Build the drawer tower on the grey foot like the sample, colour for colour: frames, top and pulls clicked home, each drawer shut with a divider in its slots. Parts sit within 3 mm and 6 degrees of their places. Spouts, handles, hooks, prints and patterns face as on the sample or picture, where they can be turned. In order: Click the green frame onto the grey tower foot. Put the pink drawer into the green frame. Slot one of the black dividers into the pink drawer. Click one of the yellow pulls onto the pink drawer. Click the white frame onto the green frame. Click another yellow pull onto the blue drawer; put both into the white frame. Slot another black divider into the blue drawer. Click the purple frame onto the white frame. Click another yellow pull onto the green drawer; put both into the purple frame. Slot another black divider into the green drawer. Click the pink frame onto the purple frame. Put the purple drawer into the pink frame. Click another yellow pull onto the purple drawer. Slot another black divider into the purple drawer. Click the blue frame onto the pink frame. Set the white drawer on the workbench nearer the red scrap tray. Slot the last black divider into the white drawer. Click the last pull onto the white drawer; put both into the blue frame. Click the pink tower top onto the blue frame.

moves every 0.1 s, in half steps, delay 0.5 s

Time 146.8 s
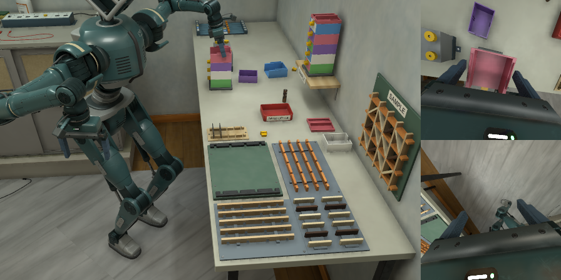C535 R406679483500600500400500509110e341650507 L515686701523597502505501400103e451649750

L534552538481428524460
L535562537478430520460
L536572535477428517460
L537586533476430512466
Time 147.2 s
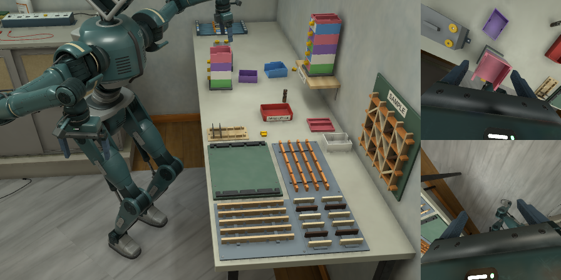C535 R406679482500600500400500509110e341651507 L521677708506600504544501410084e461646747

L538598531475434509500
L533606527479446505500
L524606519486460501500
L513584509491478500500
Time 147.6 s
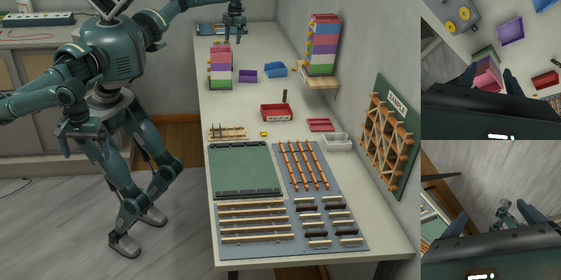C535 R406679482500600500400500509110e341650507 L527686715492599491579501439053e463646747

L505556503
L502530501
L500514500501500498500
hold
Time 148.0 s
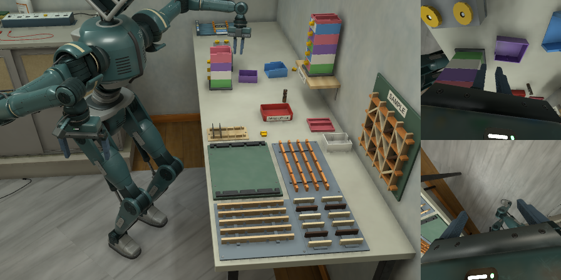C535 R406679483500600500400500509110e341650507 L534706722493595470598501481019e464646746

hold
hold
L498508495
L498518490
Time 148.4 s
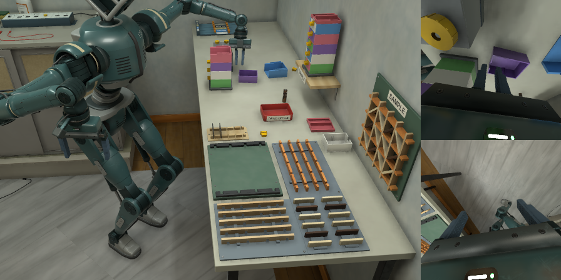C535 R406679482500600500400500509110e341650507 L536719723496594466600501491019e467647745

L499532486501500503500
L498540483
L498544483
L498540483500502500500
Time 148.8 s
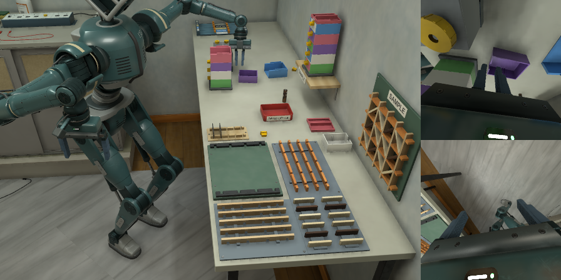C535 R406679482500600500400500509110e341650507 L536720723497594466600500491019e466647745

L499532486
L498526490
L500516496
L499508497
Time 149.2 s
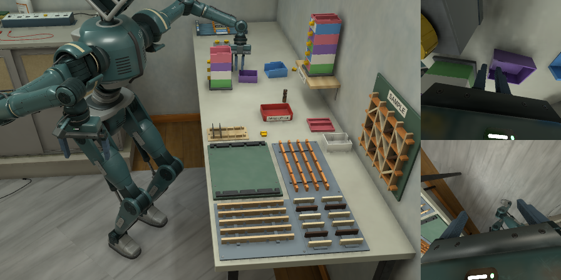C535 R406679482500600500400500509110e341650507 L536728720496594467600501491019e469648744

hold
L500500500
hold
L501500498500500500481
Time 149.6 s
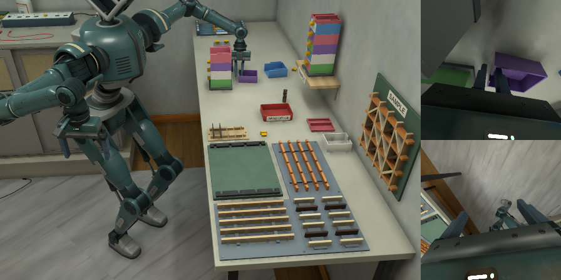C535 R406679482500600500400500509110e341650507 L535734717495594466600501490019e471649743

hold
L500500500
hold
hold
hold
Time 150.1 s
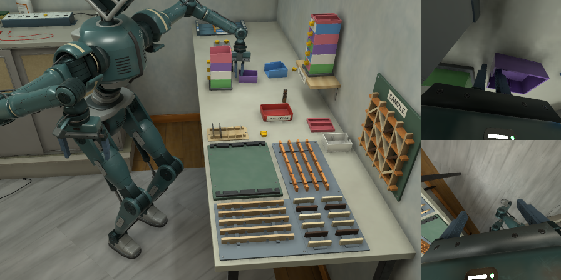C535 R406679482500600500400500509110e341650507 L535734717496594467600501490019e471649743

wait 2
L500484500
L500464500
L499432497e476494512
L499404493
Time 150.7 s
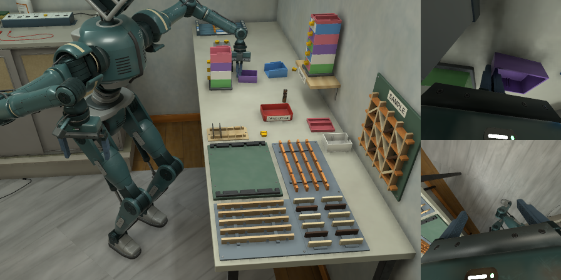C535 R406679482500600500400500509110e341650507 L535734717496594466600501490002e471649743

L498388487
L495386484500498500500
L493386474
L488386467500498500500
